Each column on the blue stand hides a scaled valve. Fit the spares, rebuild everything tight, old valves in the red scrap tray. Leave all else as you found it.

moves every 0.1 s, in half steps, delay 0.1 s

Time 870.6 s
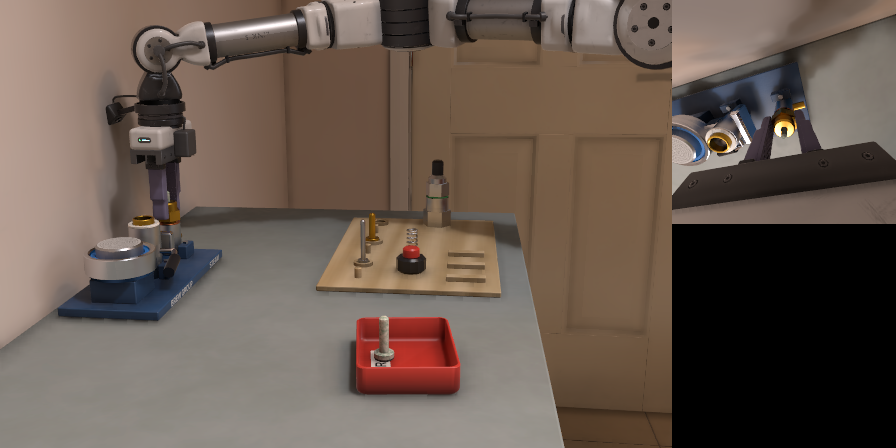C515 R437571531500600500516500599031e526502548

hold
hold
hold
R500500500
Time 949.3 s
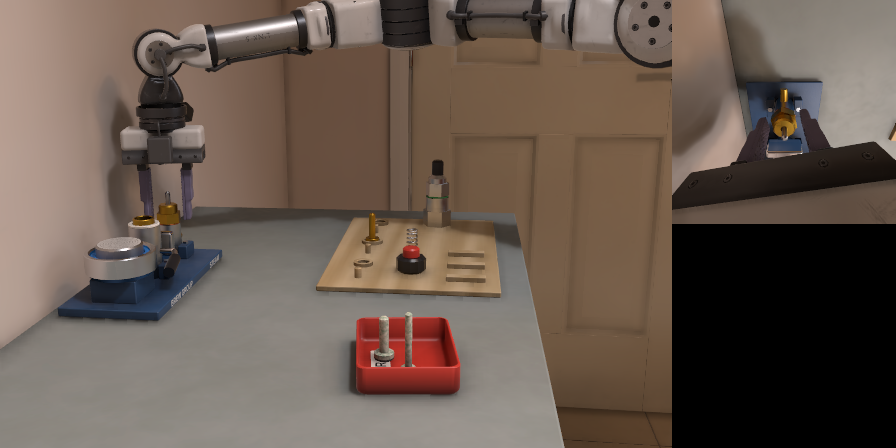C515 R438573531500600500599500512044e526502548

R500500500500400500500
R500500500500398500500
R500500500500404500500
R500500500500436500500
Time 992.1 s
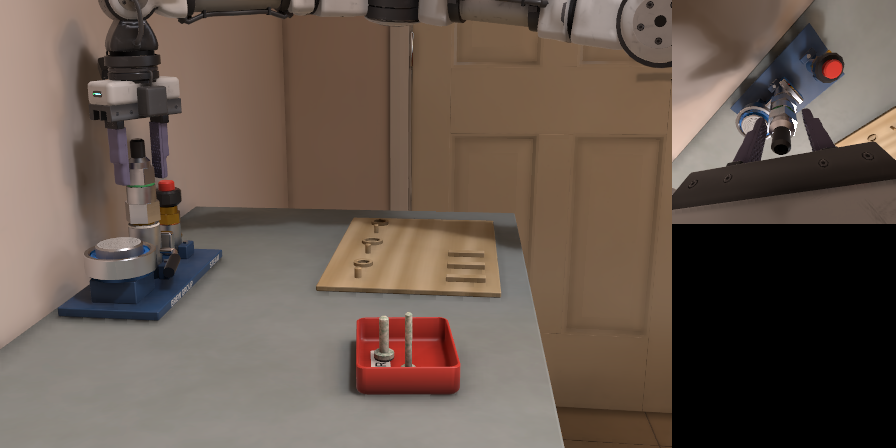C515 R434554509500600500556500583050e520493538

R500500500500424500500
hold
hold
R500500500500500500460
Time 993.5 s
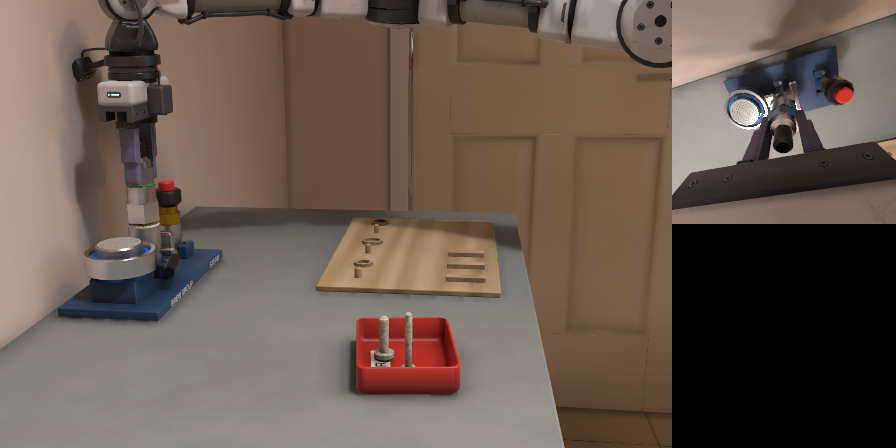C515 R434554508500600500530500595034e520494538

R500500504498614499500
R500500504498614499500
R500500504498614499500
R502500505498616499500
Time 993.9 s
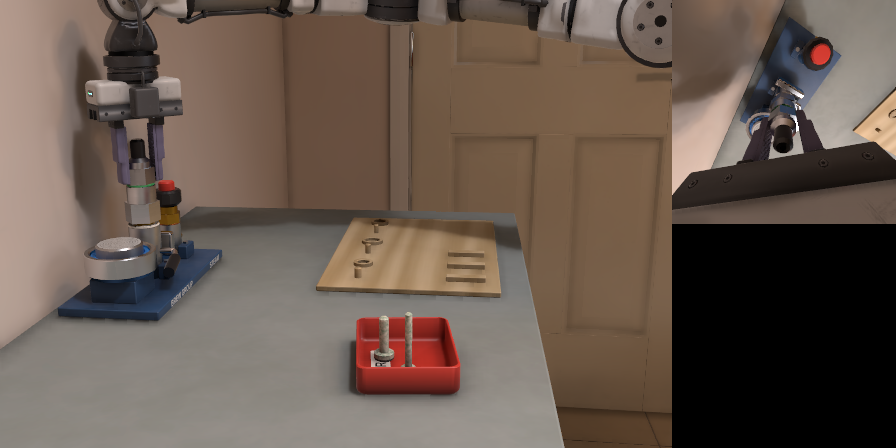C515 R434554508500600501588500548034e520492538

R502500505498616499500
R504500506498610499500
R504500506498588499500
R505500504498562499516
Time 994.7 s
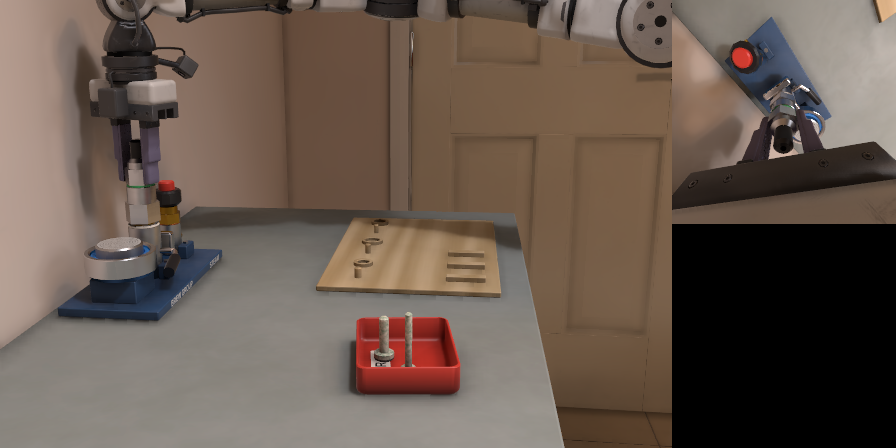C515 R434554508500600500585500447034e520491537

hold
R500502500500494500500
R500502500500454500500
R500500500500410500500
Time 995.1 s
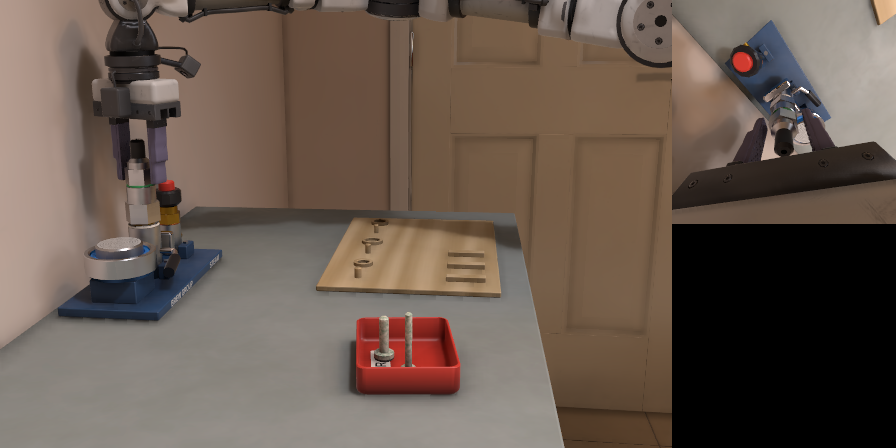C515 R434554509500600500585500447050e520491538

R500498500500384500500
R500500500501380503500
R500500500501378503500
R500500500500378500500
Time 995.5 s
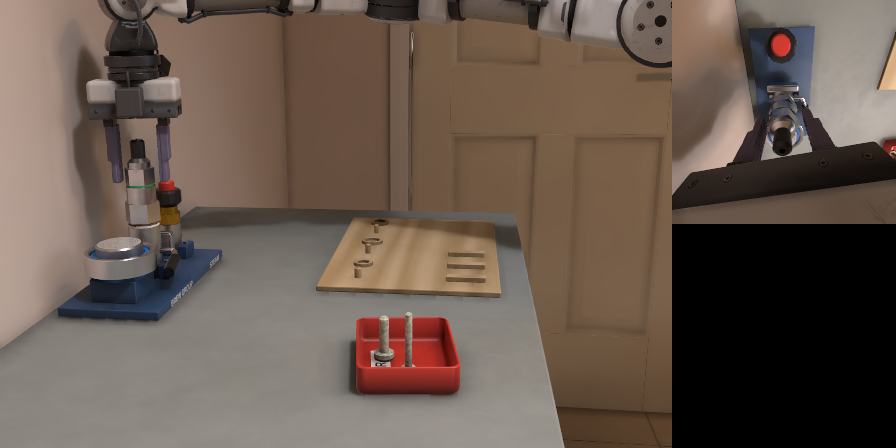C515 R434554509501600500600499504050e520492538

R500500500500378500500
R500500500502378501500
R500500500502378501500
R501500498500386500500
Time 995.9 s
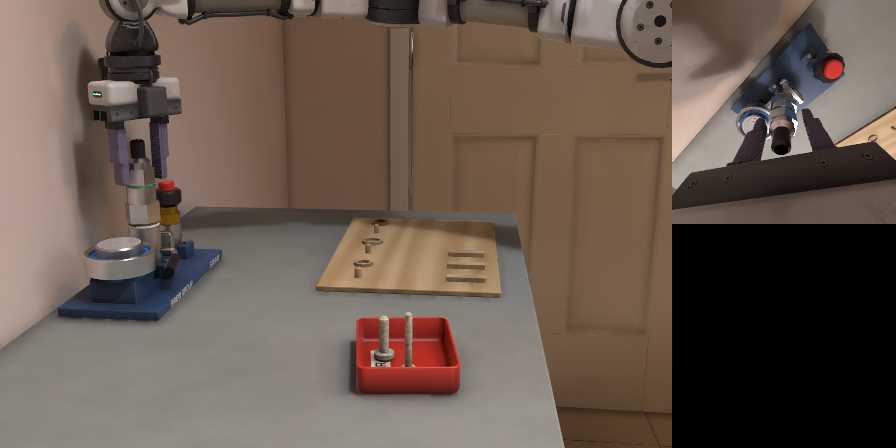C515 R434554509500600500556500583050e520494539

R500500500500424500500
R499500502
R500500500500494500500
R500500500500500500460
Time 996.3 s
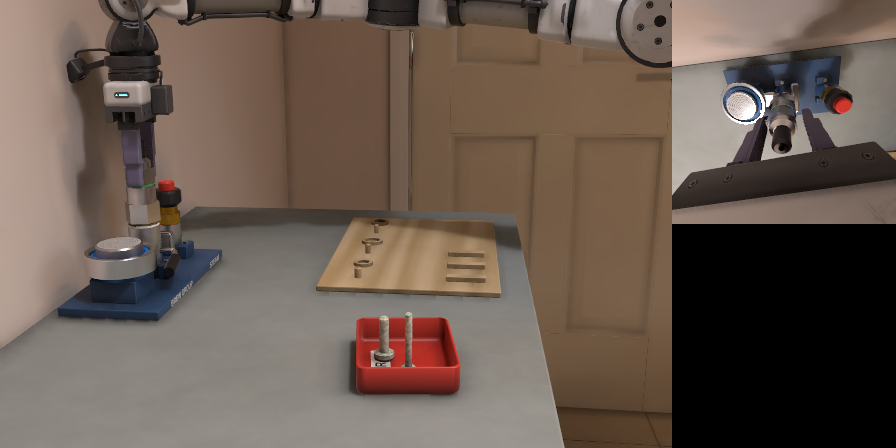C515 R434554509500600500505500600050e520494538

R500500500500500500460
R500500500500500500460
R500500500
R500500500500500500460
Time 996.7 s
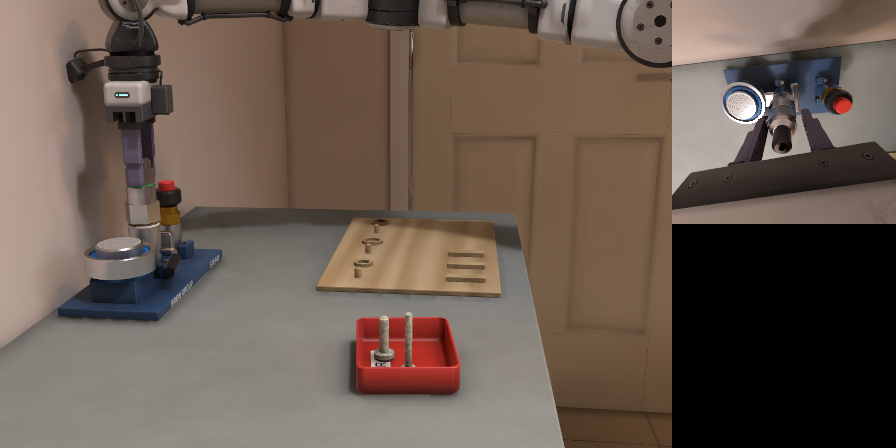C515 R434554509500600500504500600040e520495538

R499500502502500501466
R499500502500508500500
R499500502500544500500
R499500502500584500500
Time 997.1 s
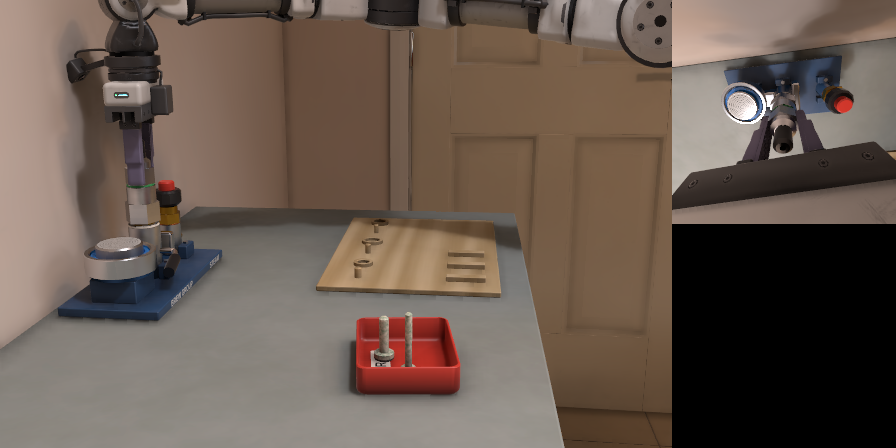C515 R434554508500600500505500600034e520495538

R499500502500608500500
R501500503500614500500
R500500504498614499500e499484497
R500500504498614499500
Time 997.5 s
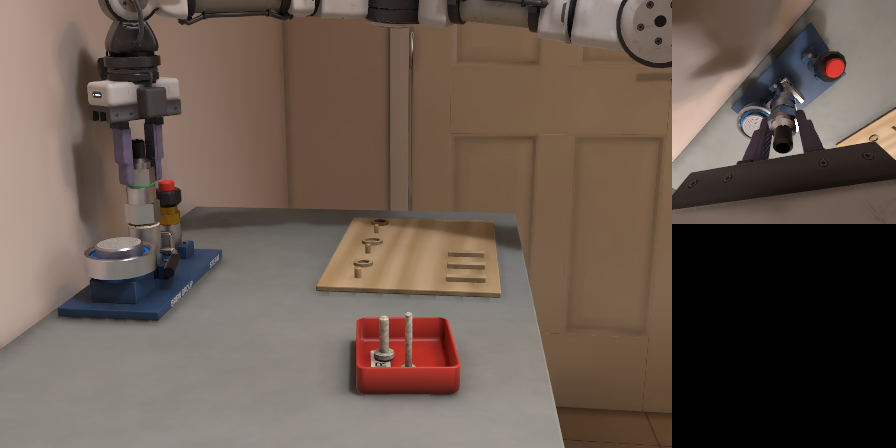C515 R434554508500600500564500577034e520494538

R500500504498614499500
R502500505498614499500
R502500505498614499500
R504500506498610499500
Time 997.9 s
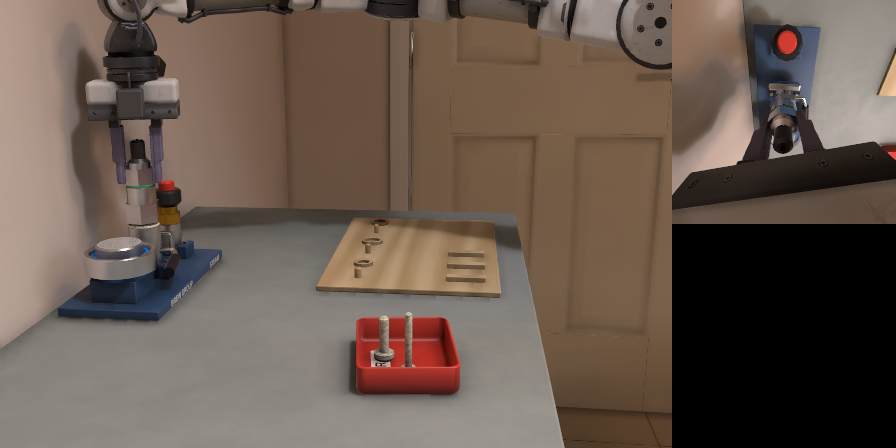C515 R434554508500600500599500511034e520491537

R504500506498590499500
R505500504498564499516
R505500504498534499500
hold
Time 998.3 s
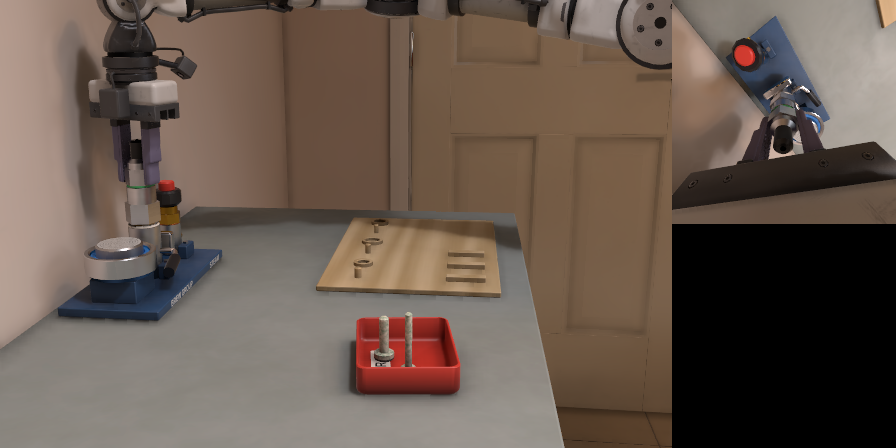C515 R434554508500600500586500449034e520490537

hold
hold
hold
hold
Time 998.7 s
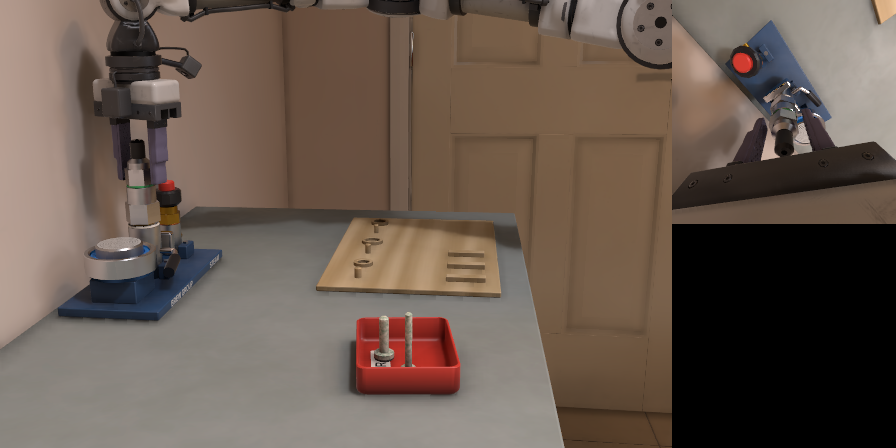C515 R434554509500600500584500446050e520490538

hold
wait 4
R500502500
hold
hold
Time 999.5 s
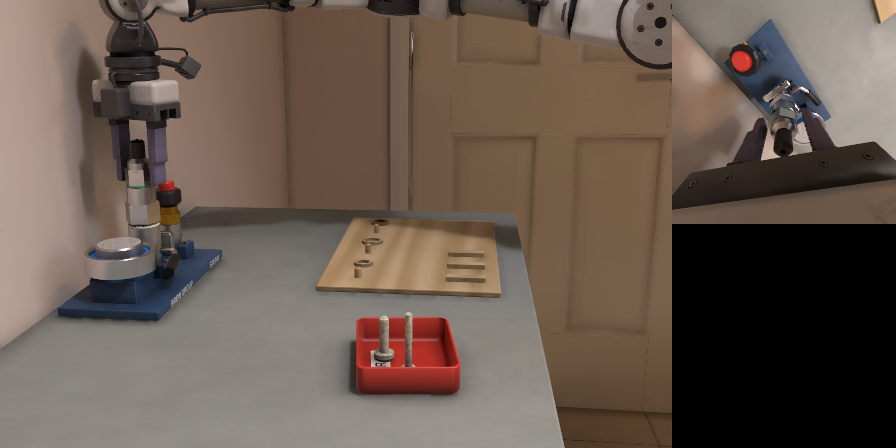C515 R434554509500600500585500447050e520490538

hold
R500500500500454500500
R500500500502408501500
R500500500502380501500
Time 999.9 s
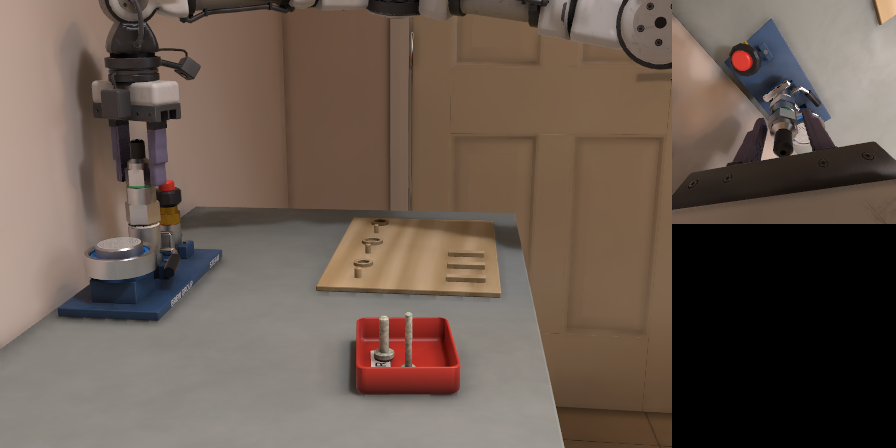C515 R434554508500600500589500454050e520490538

R500498500500378500500
R500498500500378500500
R500500500500378500500
R500502500502378501500
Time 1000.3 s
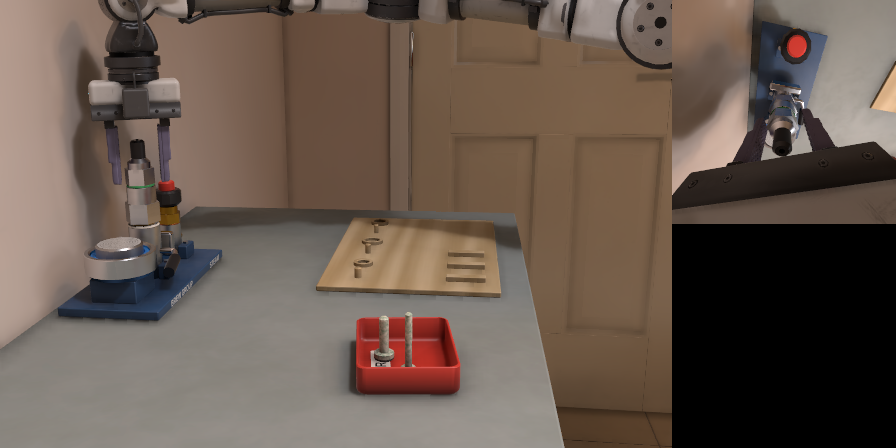C515 R434554509500600500594500535050e520492538

R499500502502378501500
R500500500502378501500
R500500500500386500500
R500500500500424500500
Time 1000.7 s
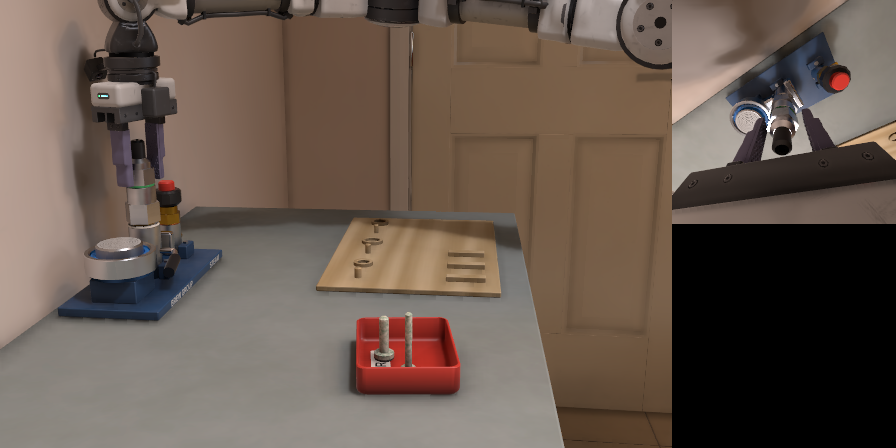C515 R434554509500600500537500593050e520493538

hold
R500500500500494500500
R500500500500500500460
R500500500500500500460
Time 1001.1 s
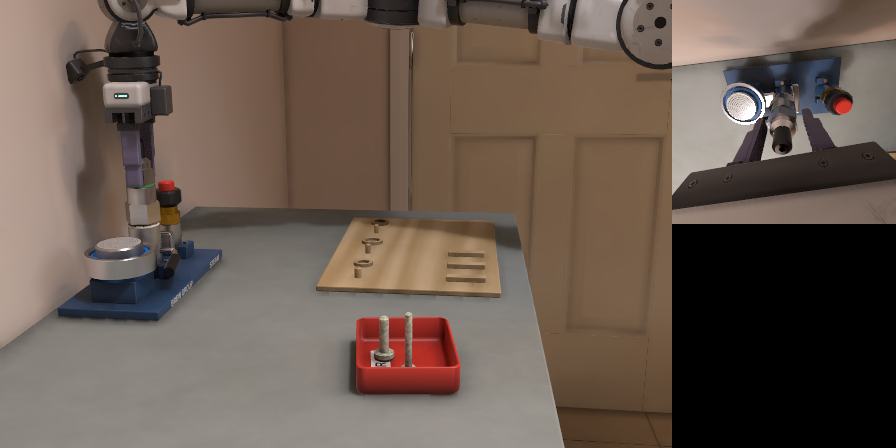C515 R434554509500600500504500600050e520494538

R500500500500500500460
hold
R500500500500500500461
hold
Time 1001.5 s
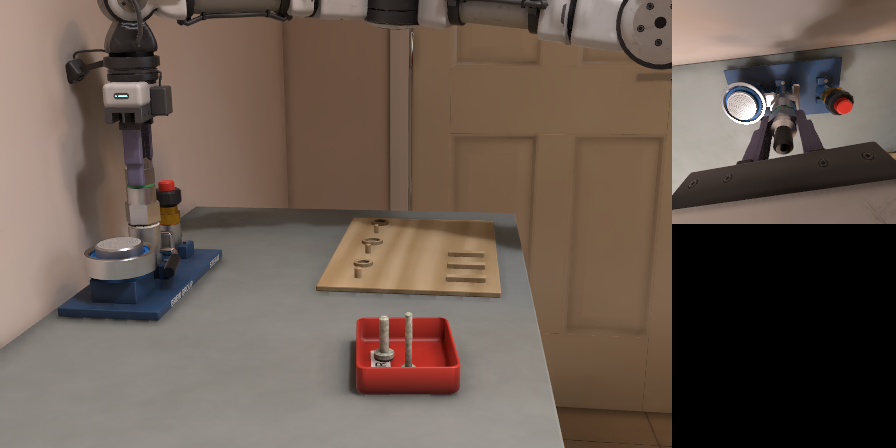C515 R434554508500600500504500600034e520494538

R499500502500508500500
R499500502500544500500
R499500502500584500500
R499500502500608500500
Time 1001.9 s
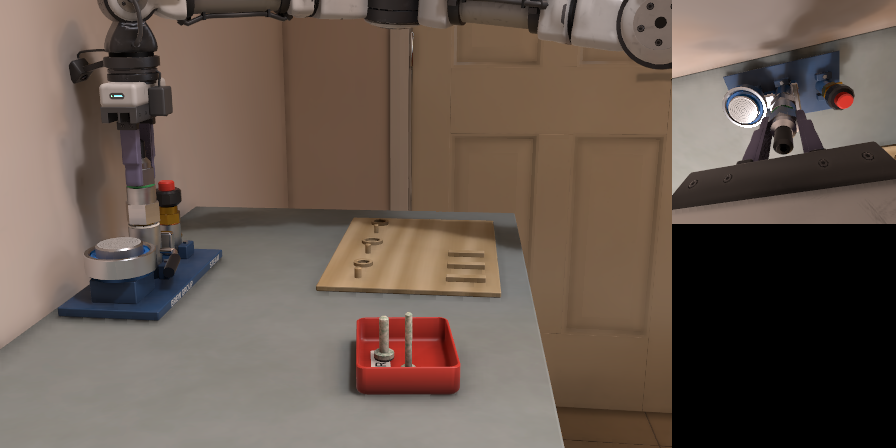C515 R434554508500600500522500598034e520494538

R499500502498614499500
R501500503498614499500
R501502503498614499500
R501502503498614499500
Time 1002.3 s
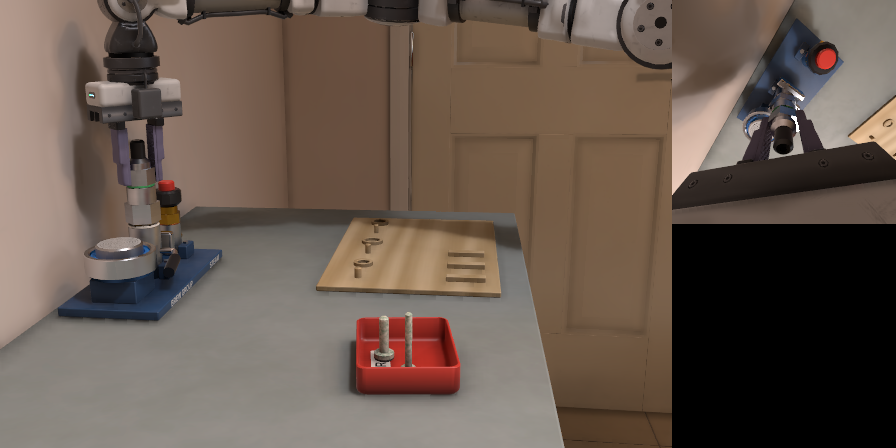C515 R434554508500600500583500556034e520493538

R501502503498614499500
R501502503498614499500
R503502504498610499500
R503502504498590499500
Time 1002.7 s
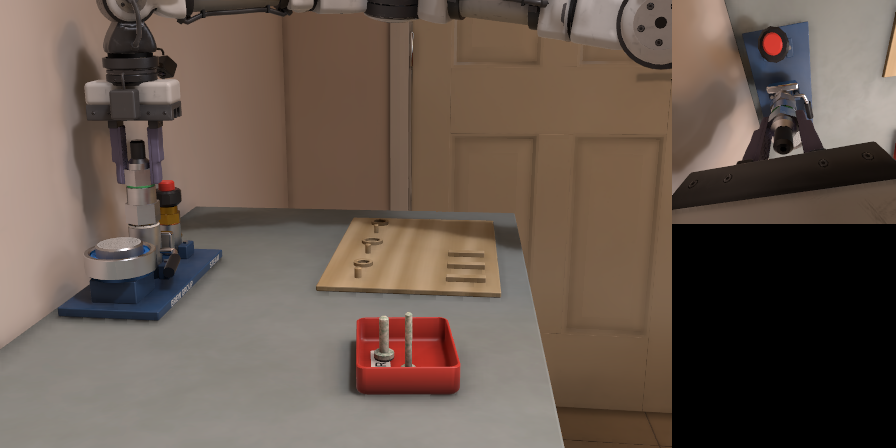C515 R434554508500600501598500482034e520492537

R503502504498564499516
R503500504498534499500
hold
hold
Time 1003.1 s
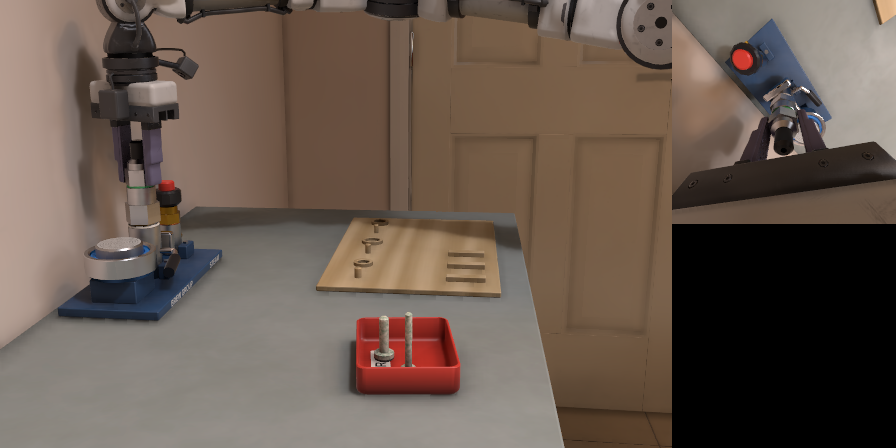C515 R434554508500600501585500447038e520491537

R501500498497492501500
R501500498499454502500
R500500500500410500500
R500500500502384501500
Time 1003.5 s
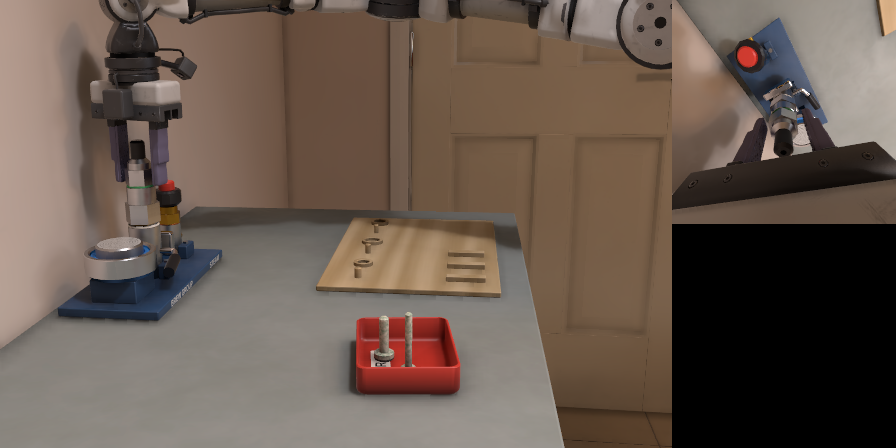C515 R434554509500600500593500464050e520491538

R500502500500378500500
R500500500500378500500
R500500500500378500500
R500500500502378501500
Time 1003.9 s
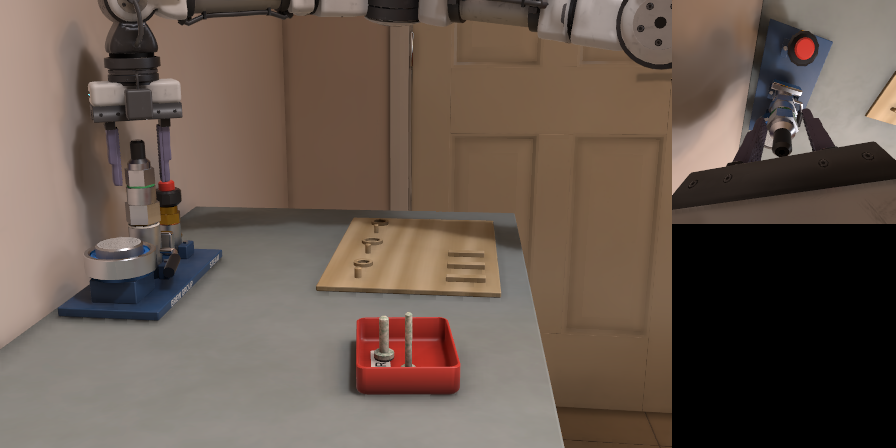C515 R434555509501600500594500535050e520493538

R500500500501378503500
R500500500501378503500
R500500500500386500500
R500500500501424498500
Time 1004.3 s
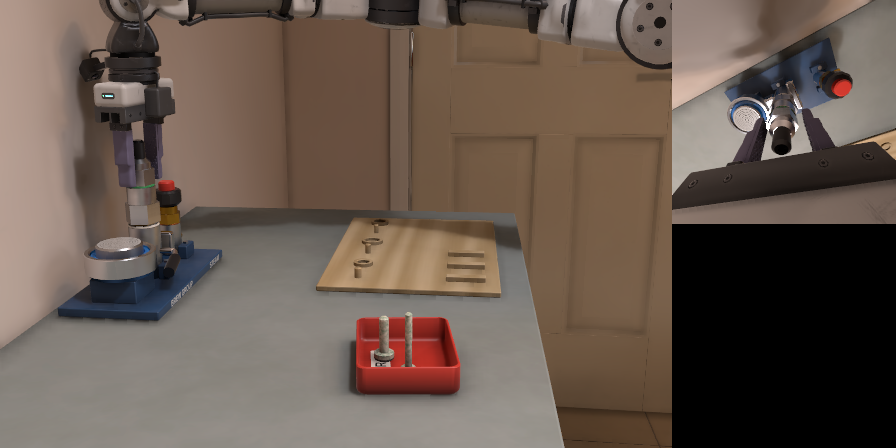C515 R434555509500600500527500596050e520494539

R498500499500468500500
hold
R500500500500500500460
R500500500500500500460
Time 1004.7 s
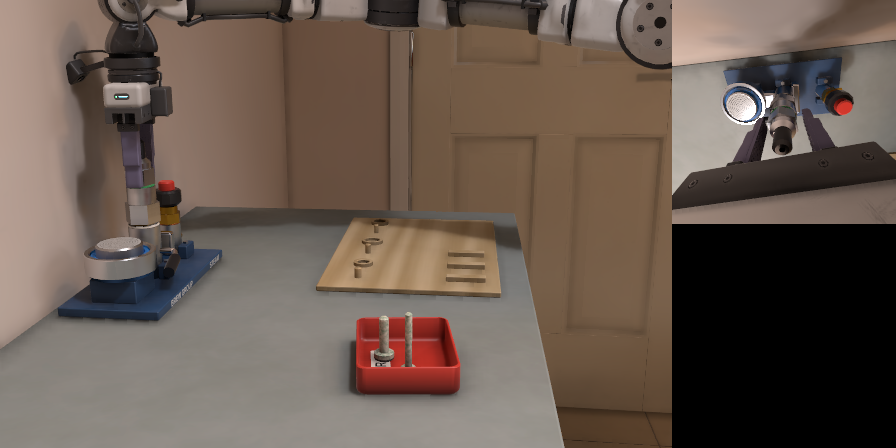C515 R434555509500600500504500600050e520495538

R500500500500500500460
R500500500500502500460
R501500503500502500466
hold
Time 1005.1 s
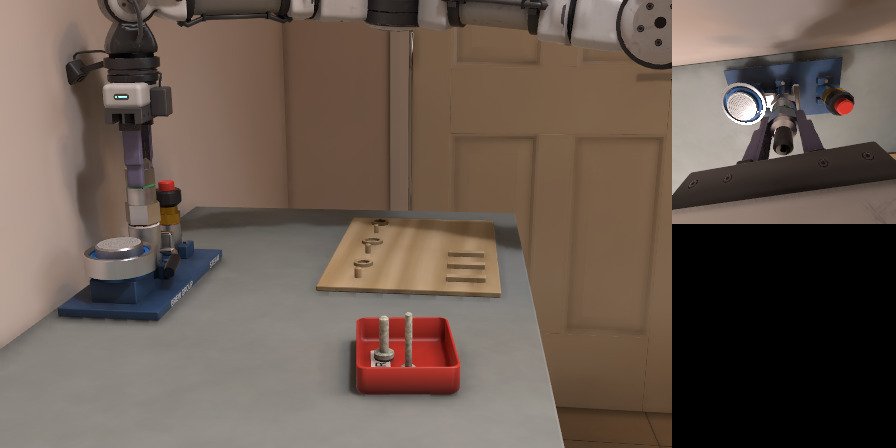C515 R434555508500600500504500600034e520495538

R500500500500506500500
R500500500500542500500
R500500500500584500500
R501500503500608500500
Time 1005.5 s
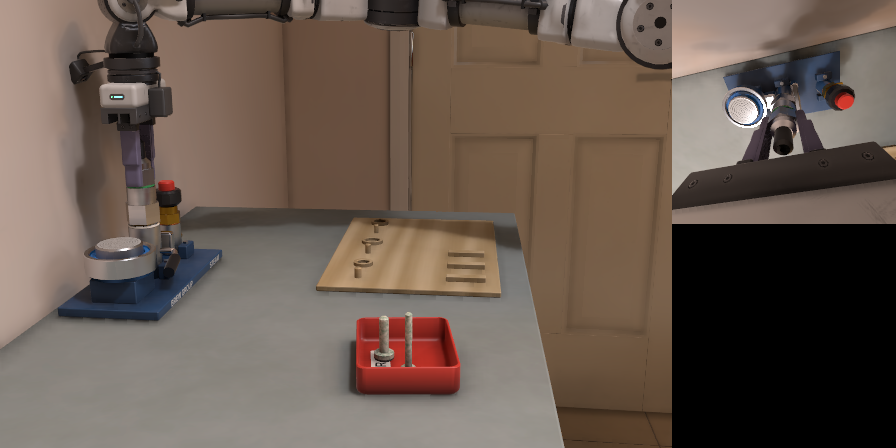C515 R434555508500600500522500598034e520495538

R501500503498612499500
R501500503498612499500
R501500503498614499500
R501500503498614499500
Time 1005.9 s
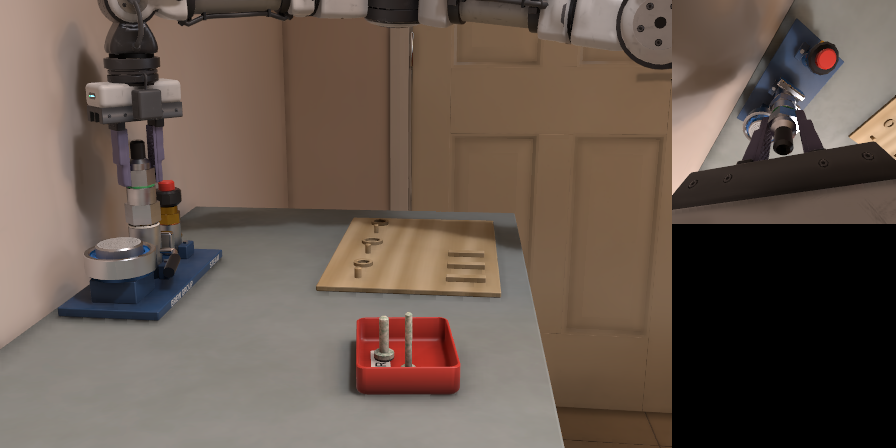C515 R434555508500600500583500555034e520494538

R501500503498614499500
R501500503498612499500e501488498
R503500504496608498500
R503500504498588499500
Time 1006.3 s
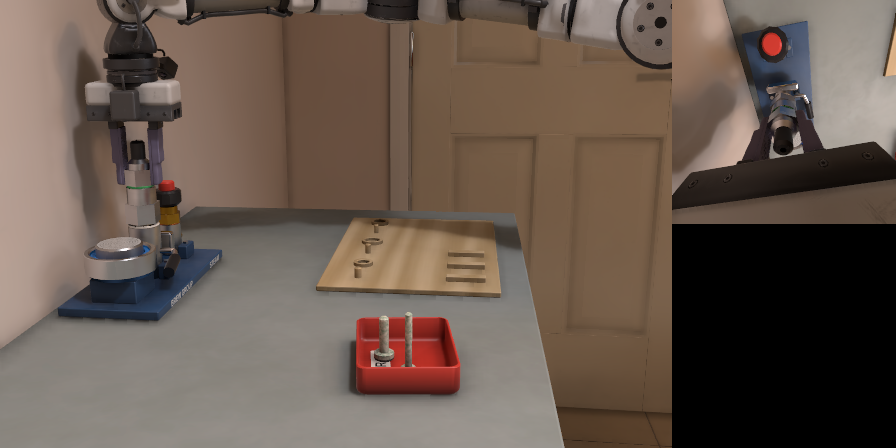C515 R434555508500600501600500491034e520492537

R503500504498562499516
R503500504498532499500
hold
hold
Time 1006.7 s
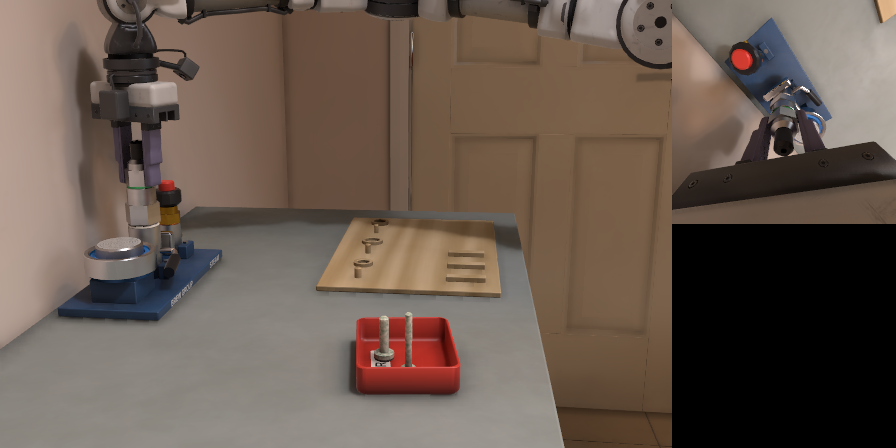C515 R434555509500600500584500446044e520491537

R501500498
hold
R501500498500492500500
R500500500500454500500
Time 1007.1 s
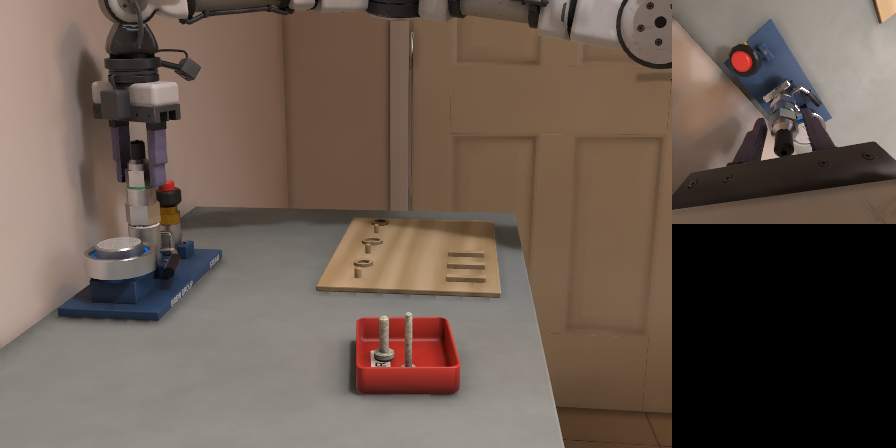C515 R434555509500600500585500447050e520491538

R500500500500410500500
R500500500502384501500
R500500500502378501500
R500500500500378500500
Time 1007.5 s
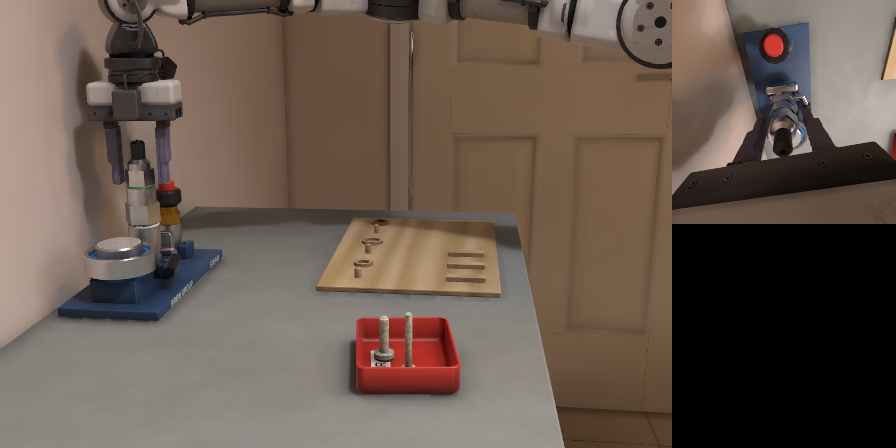C515 R434555508500600500600500504050e520492538

R500500500500378500500
R500500500499378502500
R500500500501378503500
R500500500502378501500
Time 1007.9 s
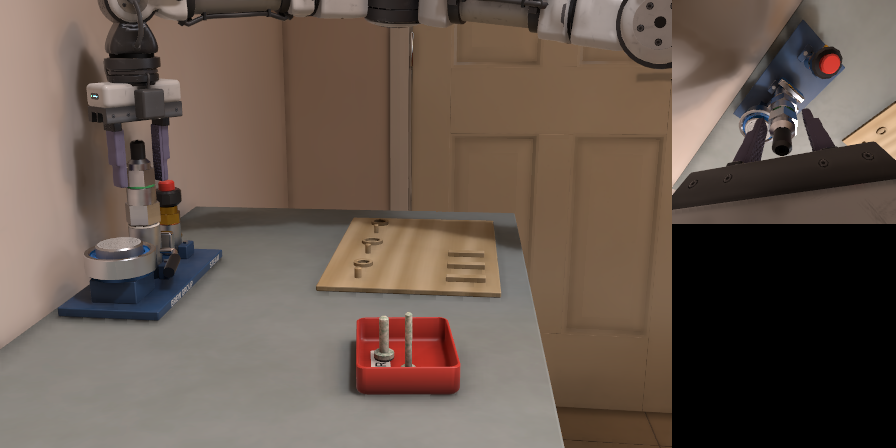C515 R434555508500600499564500577050e520493538

R500500500502386501500
R500500500500424500500
hold
hold
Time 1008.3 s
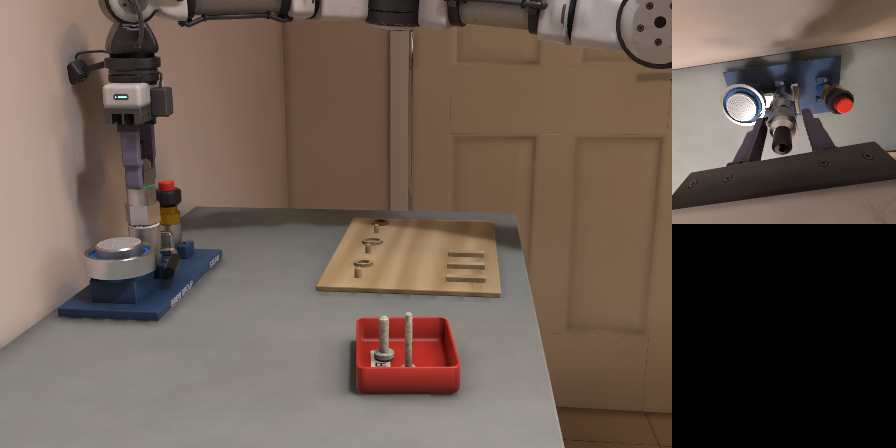C515 R434555509500600500507500600050e520495538

R498500499500500500460
R500500500500500500460
R500500500500500500460
hold
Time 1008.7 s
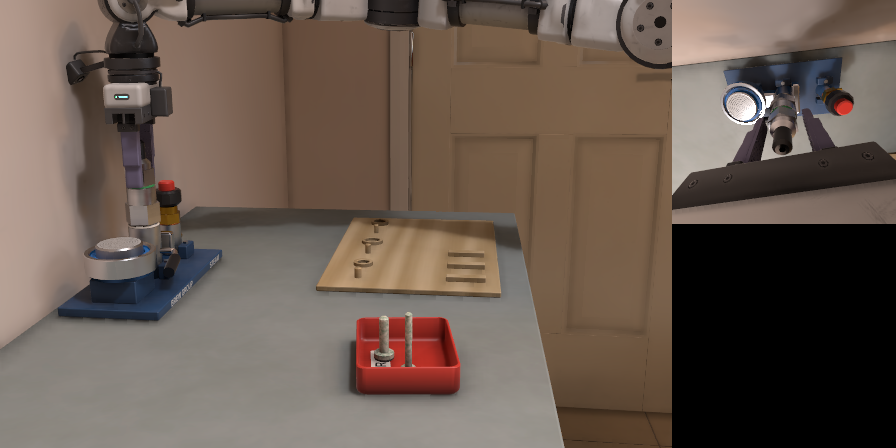C515 R434555509500600500504500600048e520495538

R500500500500500500460
hold
R499500502500508500500
R499500502500544500500
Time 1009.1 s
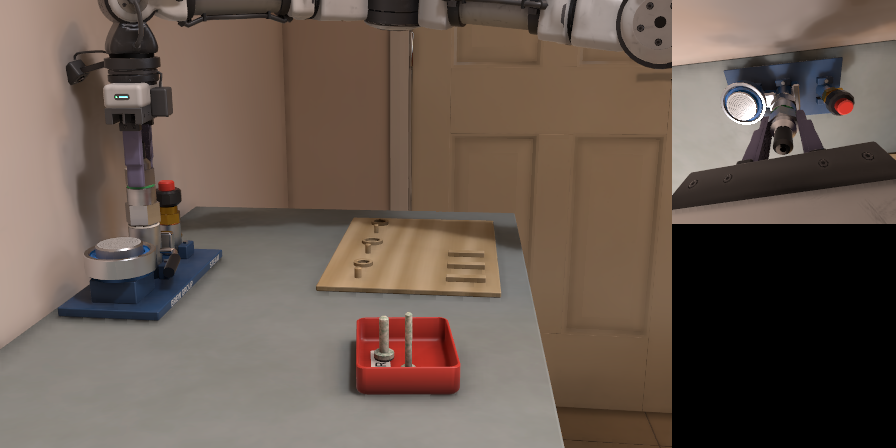C515 R434555508500600500504500600034e520495538

R499500502500584500500
R499500502501608498500
R499500502499614497500
R501500503498614499500
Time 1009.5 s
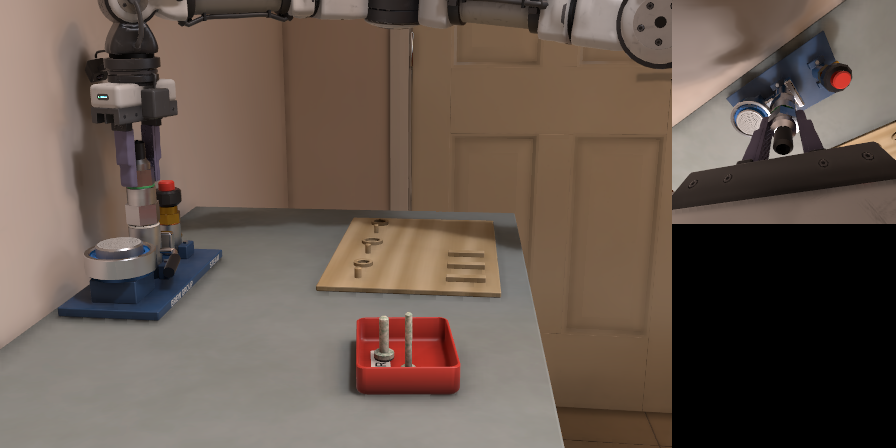C515 R434555508500600500548500588034e520494538

R501500503498614499500
R501500503498614499500
R501500503498614499500
R501500503498614499500
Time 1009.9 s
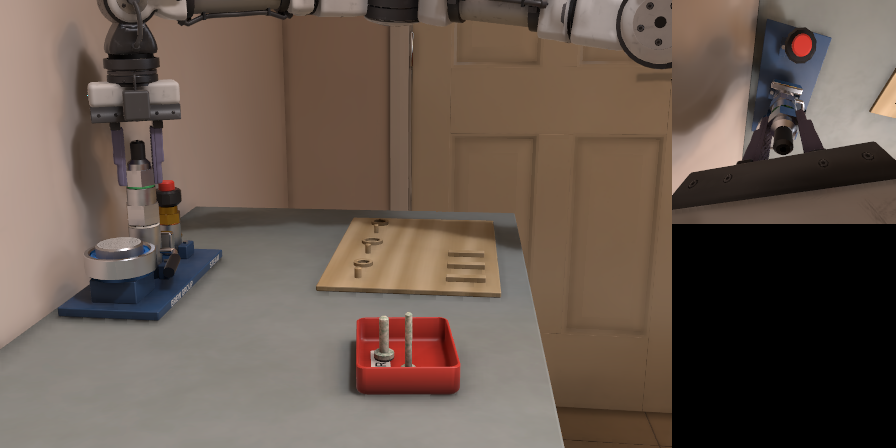C515 R434555508500600500598500520034e520493538

R503500504498610499500
R503500504498590499500
R503500504498564499516
R503500504498534499500
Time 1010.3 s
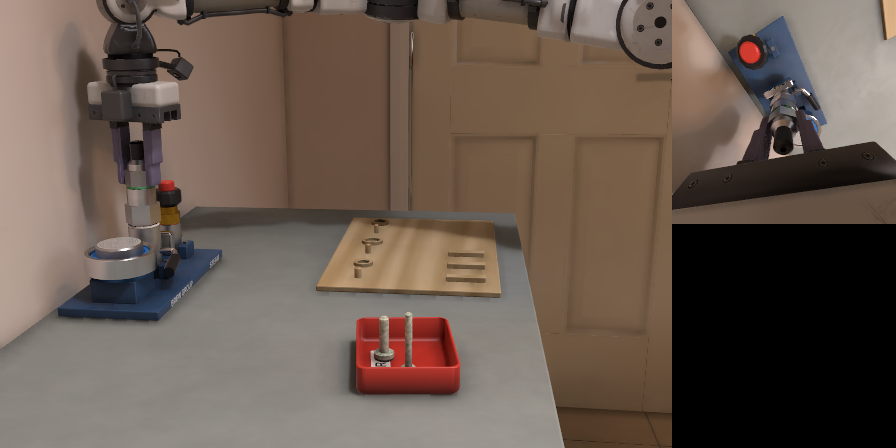C515 R434555508500600501592500460034e520492537

hold
hold
hold
hold
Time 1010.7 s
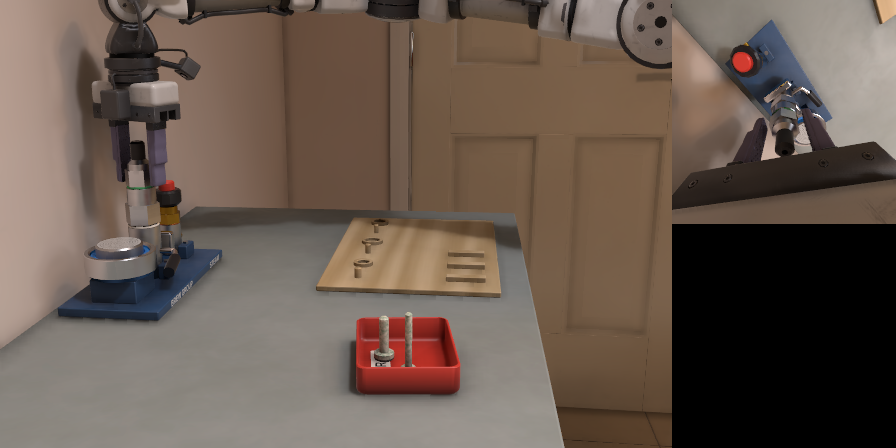C515 R434555509500600500584500446050e520491538

hold
hold
hold
R500500500500454500500
R500500500500408500500
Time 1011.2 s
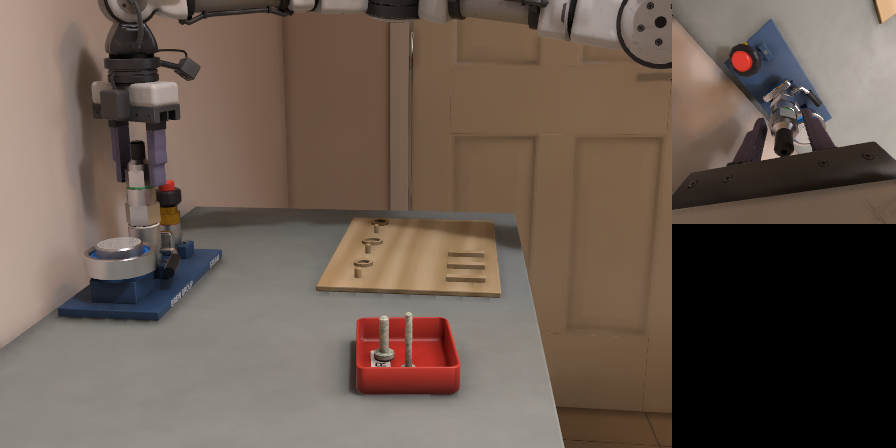C515 R434555509500600500585500447050e520492538

R500500500500380500500
R500500500502378501500
R500500500501378503500
R500500500499378502500
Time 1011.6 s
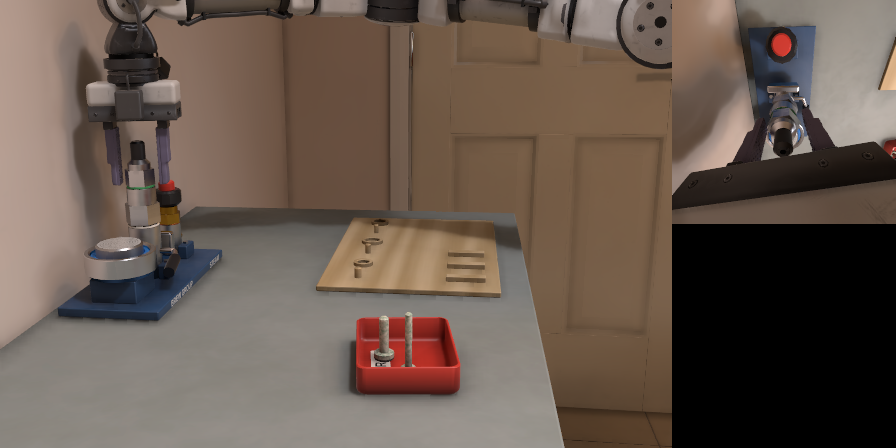C515 R434555509500600500599500514050e520493538

R500500500500378500500
R500500500502378501500
R500500500502378501500
R500500500500386500500
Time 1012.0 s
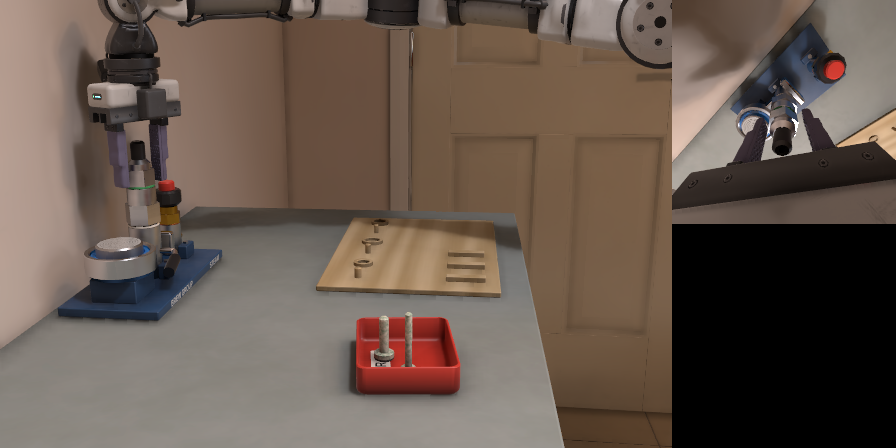C515 R434555508500600500556500583050e520494538

R500500500500424500500
hold
hold
R500500500500500500460
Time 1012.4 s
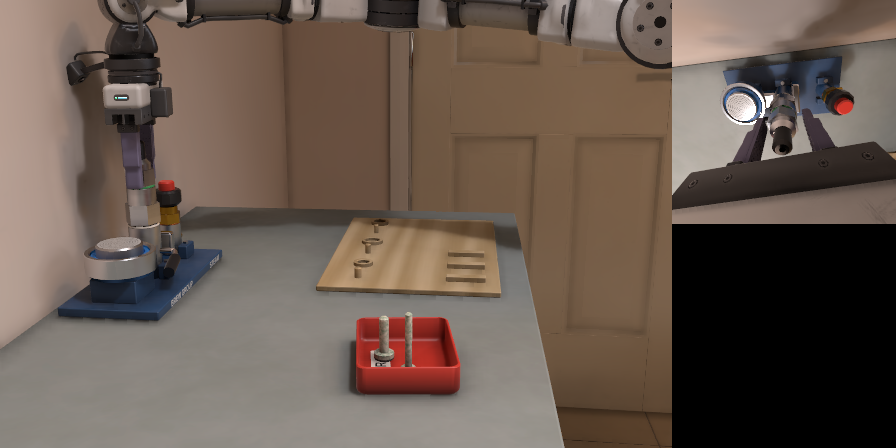C515 R434555508500600500504500600050e520495538

R500500500500500500460
R500500500500500500460
hold
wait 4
R500500500500500500464
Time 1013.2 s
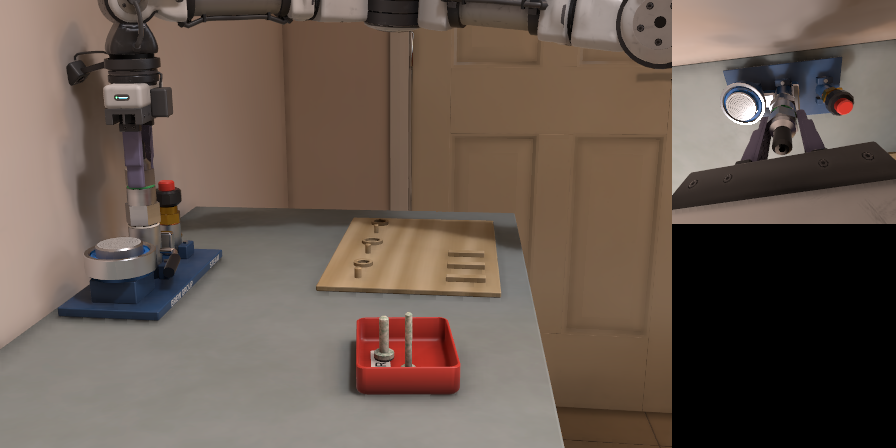C515 R434555508500600500504500600034e520495538

hold
R499500502500508500500
R499500502500544500500
R499500502500582500500
R499500502500606500500
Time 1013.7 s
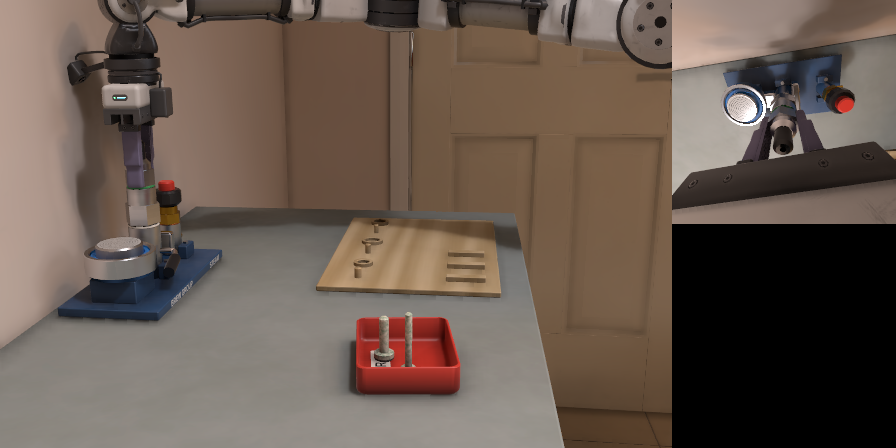C515 R434555508500600500514500599034e520495538

R499500502498614499500e499484497
R501500503498616499500
R501500503498614499500
R501500503498614499500
